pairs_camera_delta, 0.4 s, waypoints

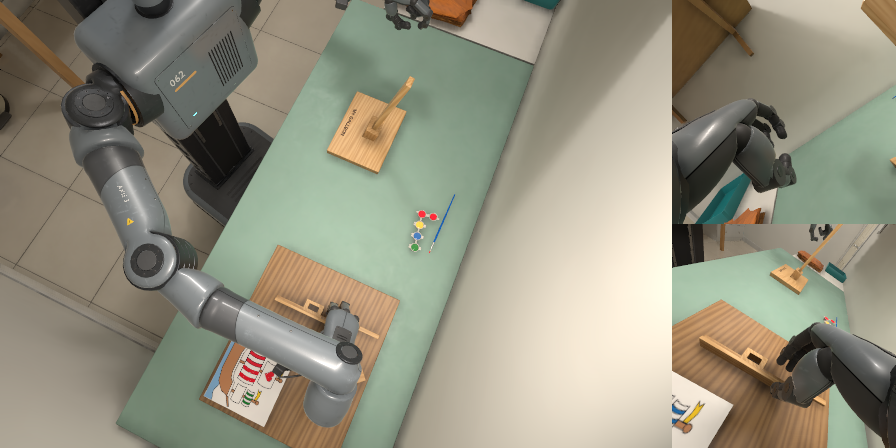R -15 221 799, -15 21 96, 40 -88 26, 27, tips 17 25 123, 25 69 125, 6 68 124, -13 41 67. L 195 -478 880, 53 43 74, -76 -15 63, 11, tips 17 -27 107, 26 -66 109, 6 -44 75, -13 -40 67. Camera 1654, 1 -26 -97

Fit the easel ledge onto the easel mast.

R: position x=-4 y=+7 z=+36 rotation rx=+0.5 ry=+1.0 rz=+0.2 thumb thumb_x=+0 thumb_y=+0 thumb_z=+0 index index_x=+0 index_y=+0 index_z=-1 middle middle_x=+0 middle_y=+0 middle_z=+0 ring ring_x=+0 ring_y=+0 ring_z=+0 | L: position x=+0 y=+0 z=+0 thumb thumb_x=+1 thumb_y=-1 thumb_z=+0 index index_x=+0 index_y=+0 index_z=+1 middle middle_x=+0 middle_y=+0 middle_z=+0 ring ring_x=+0 ring_y=+0 ring_z=+0
